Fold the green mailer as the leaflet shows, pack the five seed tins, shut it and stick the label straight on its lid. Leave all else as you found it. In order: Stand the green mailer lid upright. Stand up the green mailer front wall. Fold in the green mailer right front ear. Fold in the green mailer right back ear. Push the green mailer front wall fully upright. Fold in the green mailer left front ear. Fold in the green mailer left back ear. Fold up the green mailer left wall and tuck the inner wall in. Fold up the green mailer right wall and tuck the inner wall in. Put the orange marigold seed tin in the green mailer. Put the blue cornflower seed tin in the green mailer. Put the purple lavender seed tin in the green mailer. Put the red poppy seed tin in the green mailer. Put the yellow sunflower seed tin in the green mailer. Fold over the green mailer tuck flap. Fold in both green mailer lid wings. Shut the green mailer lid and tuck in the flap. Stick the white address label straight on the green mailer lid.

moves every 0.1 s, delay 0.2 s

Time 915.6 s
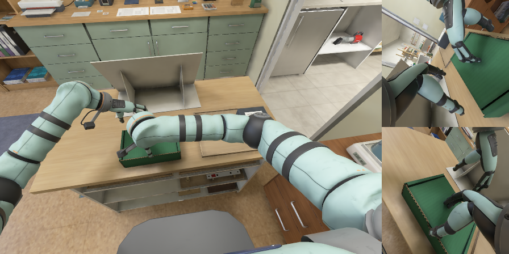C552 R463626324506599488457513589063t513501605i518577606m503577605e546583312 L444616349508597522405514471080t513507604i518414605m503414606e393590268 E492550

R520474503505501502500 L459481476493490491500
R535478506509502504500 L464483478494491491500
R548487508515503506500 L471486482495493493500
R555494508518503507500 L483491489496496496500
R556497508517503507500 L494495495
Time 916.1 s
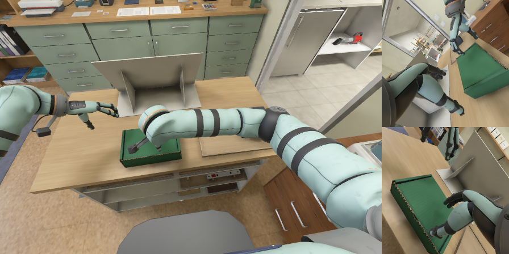C552 R477617327499600502459497591064t513501605i518577606m503578605e562581314 L424607338521597514415525453080t513507604i518414605m503414606e381584253 E492550

R555498508516504507500e559501485
R553497508517504506500e557497482 L500499499500500500500
R547497507515503505500e550495480
R540498505512502505500e543493480
R526499503508501503500e527495486
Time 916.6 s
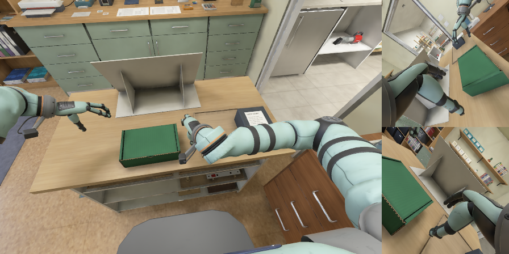C552 R505615333488594533466465587064t513501605i518577606m503578605e593581306 L421606336522597513416526451080t513507604i518414605m503414606e379584251 E492550

Re509498494
R502499500501501500500
hold
hold
hold
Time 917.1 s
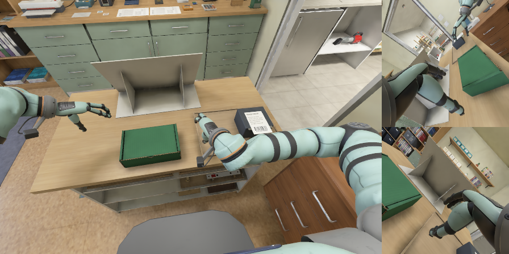C552 R511615335485591540469457585064t513501605i518577606m503578605e600581302 L421606337522597513416526451080t513507604i518414605m503414606e380584252 E492550

hold
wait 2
R520503495505502502500t500503500i500497500m500496500
R541508491510504503500t500508500i500492500m500490500e536497473
R551511489513504504500t500511500i500489500m500488500e541493466
R554512489514505504500t500511500i500489500m500489500e539491462
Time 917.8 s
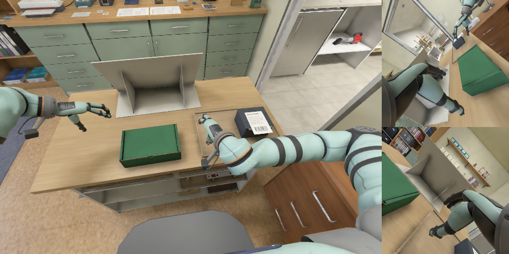C552 R520617333485587547472451583057t513504605i518574606m503574605e608580296 L421606336522597513416526452080t513507604i518414605m503414606e380584251 E492550

R555511489514505504500t500508500i500496500m500495500e535488461
R554510489513505504500t500503500i500496500m500497500e530485463
R554508490511505503500t500502500e525481468
R554505492508506501500t500505499i500494499m500497500e521478472
R555505493507506501500t500501500i500499500m500499500e516479475
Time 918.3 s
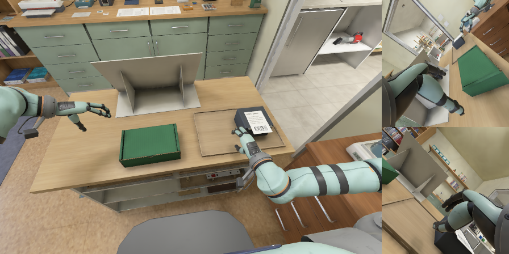C552 R549622329484572567484431570036t513515605i518564606m503564605e625572277 L421606337522597513416526452080t513507604i518414605m503414606e379584252 E492550

R551504495507506501500e513481479
R539504503506505501500e506489490
R525504511504503500500e502496497
R512502509502502500500 L500499500
hold
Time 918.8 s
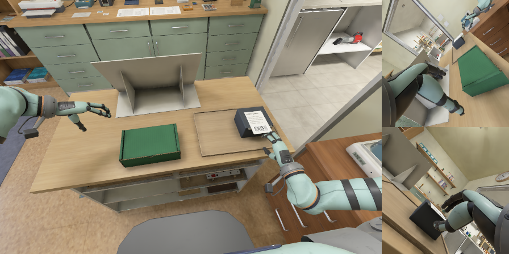C552 R572625330489564576491423564034t513516605i518563606m503562605e631564268 L421606337522597513416526452080t513507604i518414605m503414606e379584252 E492550

hold
hold
hold
hold
R499499500
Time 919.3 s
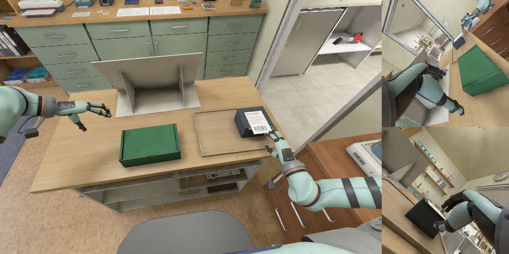C552 R573625331489564576491423563034t513516605i518563606m503562605e631564268 L421606337522597513416526452080t513507604i518414605m503414606e379584252 E492550

hold
hold
hold
R499499505t500503500i500496500m500497500
R499500512t500505500i500494500m500495500
R498500515t500505500i500494500
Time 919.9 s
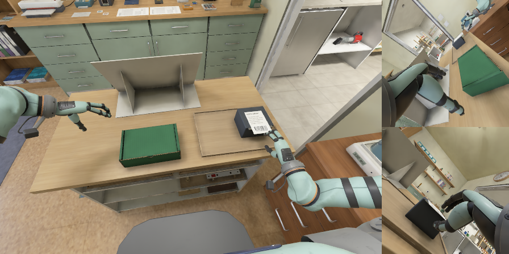C552 R573625331489564576491423563034t513516605i518563606m503562605e631564268 L421606337522597513416526452080t513507604i518414605m503414606e379584252 E492550

R498500514t500505500i500494500m500495500
R498500514t500505500i500494500m500495500
R499499514t500505500i500494500m500495500
R499498511t500505500i500493500m500495500
R499498508t500506500i500493500m500495500
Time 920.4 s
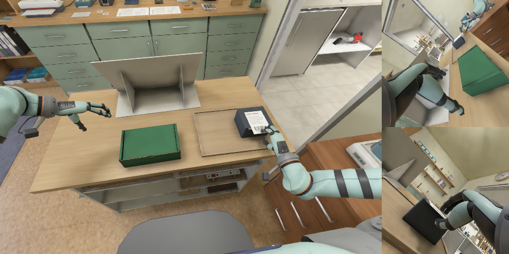C552 R572626340489564576491423563018t513523605i518553606m503555605e629566272 L421606337522597513416525451080t513507604i518414605m503414606e379584252 E492550

R499499504t500506500i500493500m500495500
R499499501t500506499i500493499m500495500
R500498500t500506499i500497499m500495500
Rt500501499m500495500
R500499500t500502499i500496499m500500499
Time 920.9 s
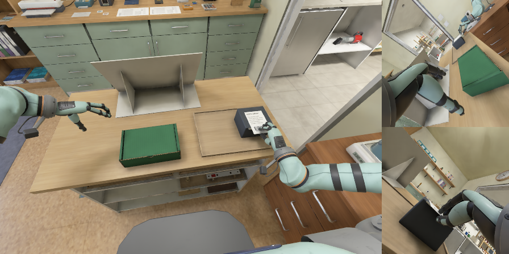C552 R571626343489564576491423563004t513529605i518545606m503547605e629567273 L421606337522597513416526451080t513507604i518414605m503414606e379584252 E492550

Rt500508497i499492497m500498498
Rt501515495i499489496m500497498
R500499500t502518494i499487495m500496498
R500497500m500495498
R500495500
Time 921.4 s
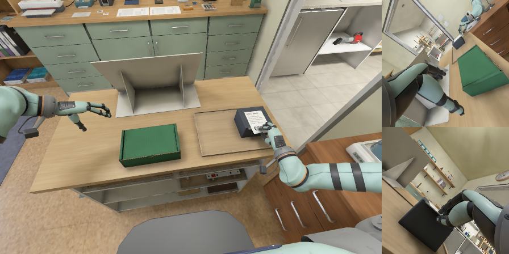C552 R571625344489564576491423563001t513531604i518544606m503546605e629567273 L421606337522597513416526452080t513507604i518414605m503414606e379584252 E492550

R500493499t500513495i496487494
R500490498499499500500i495487494e502489501
R500484497e503485500
R500478496e503483499
R500471494
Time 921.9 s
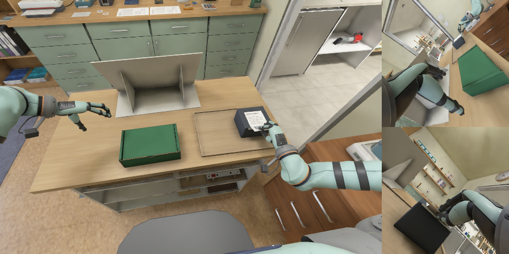C552 R571622343489564576491423564000t514533604i522542605m503543604e630562272 L421606337522597513416525451080t513507604i518414605m503414606e379584252 E492550

R500464495
R500461496
R501464496
R500478497
R500491499t503513495m501495498
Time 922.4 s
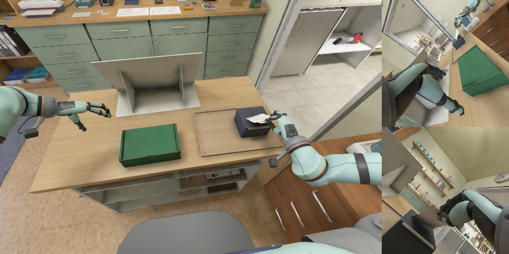C552 R572605341489565575491424564000t513534604i521540605m503545605e632547269 L421606337522597513416526452080t513507604i518414605m503414606e379584252 E492550

hold
hold
hold
hold
R480499498499493500500
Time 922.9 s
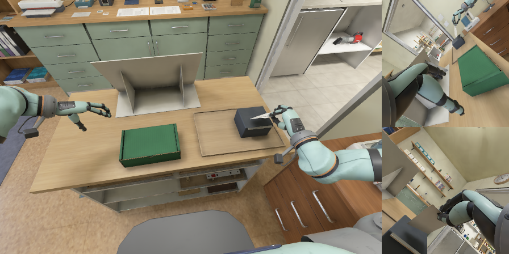C552 R572601341489564576491423564000t513534604i521540605m504545605e632546268 L421606337522597513416526451080t513507604i518414605m503414606e379584252 E492550

R459499497499484501500
R449498497498480502500e494511517
R445498497498478502500
R442498497498476502500
R442498497497476502500
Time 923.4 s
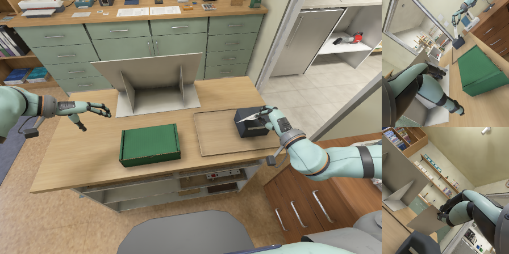C552 R553601340471566570478425562000t513534604i521540605m504545605e630552275 L421606337522597513416525451080t513507604i518414605m503414606e379584252 E492550

R442497497497476502500e484513529
R441498497498476502500e479514533
R441498498498476502500e477514533
R442497498498476502500e472515533
R442498497497476501500e468517532
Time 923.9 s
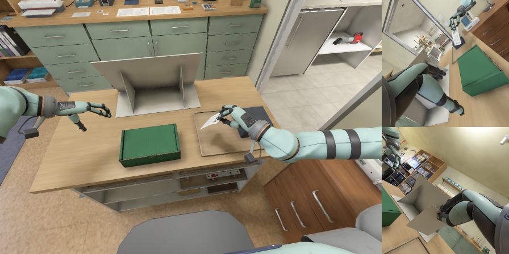C552 R521601338443567547455426550000t513534604i521540605m504545605e620560291 L421606337522597513416525451080t513507604i518414605m503414606e379584252 E492550

R441498497497477501500e465522529
R442497497498477502500t504513495i496489495m500495497e462538520
R444497497498478502500e456571500
R447499499498480501500e445580491
R450500500498480501500i501492496
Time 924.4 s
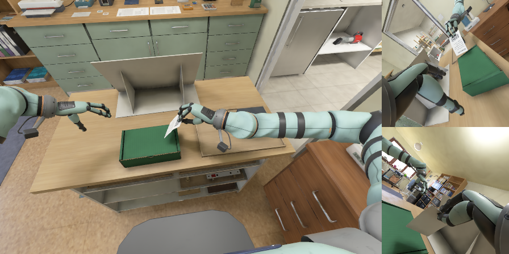C552 R488601336427567515439426529000t513534604i517541605m504544604e600581302 L421606337522597513416525451080t513507604i518414605m503414606e379584252 E492550

R459503499498483502500
R471507498498489502500
R485506498499495501500i500489496m500498499
hold
R502499499t501512495i498488495
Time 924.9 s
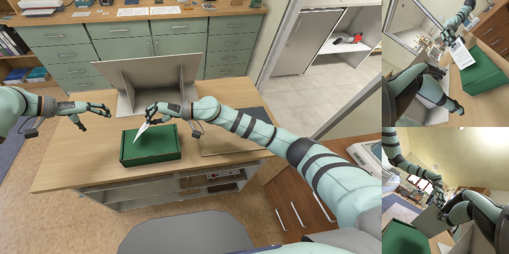C552 R466604335425565489434426514000t514534604i518542605m503543603e577597302 L422606336522597513416526451080t513507604i518414605m503414606e380584251 E492550

Ri496487494m501497498
R501499500501500500500 L501499499500499500500t500497500m501501500
R500501500503496500500 L506500498499493501500t500492500i500506500m501506500
R500503499504492500500i499491496m500497499 L513501497497484502500t500487500i500511500m500511500
R500504499505489501500 L517502497496480502500t499488500i500511500m500511500e499502494
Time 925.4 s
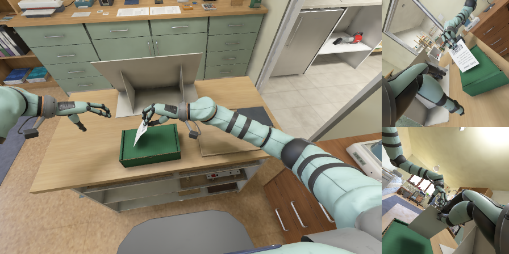C552 R465605335425565490434426512000t514533604i517541605m504543603e575597302 L422606336522597513417525450078t513505604i518414605m503415606e379584251 E492550

R500505499506489501500 L519502497495479502500t499488500i500510500m500511500e500502497
R501505499504493501500i497490494 L518502497496479503500t500494500i500511500m500512500
R502506499 L518502497496480503500t500494500i500510500m500505500
R506508500500499500500 L518502497495480502500t500495500i500504500m500505500
R510510500 L517502497495479502500t500496500i500502500m500503500
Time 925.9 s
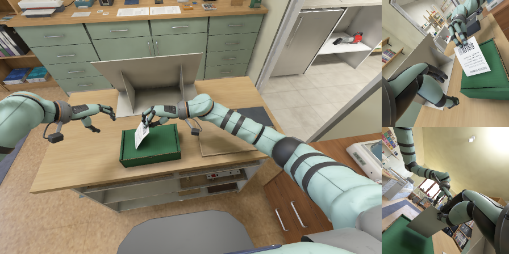C552 R465608335426565483435424495000t514533604i519541605m504544604e570598303 L430609335512599511441516421045t513489605i518432606m504432606e379584249 E492550

R512510501 L517502498496479503500t500496499i500505499m500504499
R513511501i498490496 L517502498496479503500t500501500i500501500m500502500e512509516
R512512501 L515502498496479502500t500500501e514510518
R510513501 L514503498496479502500t500501500e515508520
R508514501 L517506497496482502500t500499500e517509520
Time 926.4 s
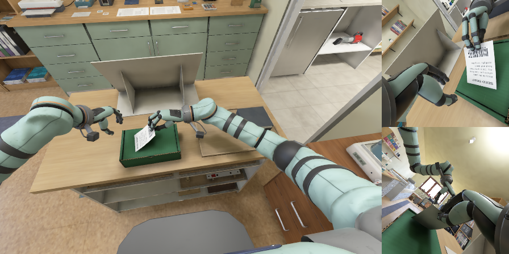C552 R470615336426565482435424495000t514534604i518542605m504544604e573600300 L439611334504600506476506403036t513485604i518438605m504436605e384587257 E492550

R507514500 L520508497497487502500
R506514499 L521513497498493501500
R506514499 L521518497
R504509500 L519518498
R501502499 L515515498
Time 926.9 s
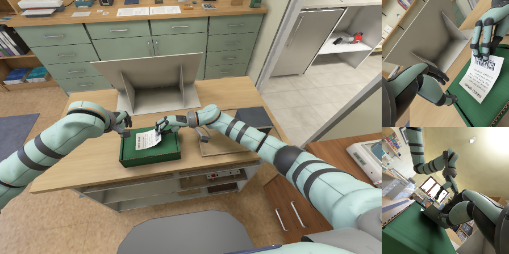C552 R474623336426565482435424495000t514534604i517542605m504543604e572602298 L448617333500600501501501400036t513485605i518436606m504436606e393593264 E492550

L509509498
hold
hold
Rt501513495
L501499500
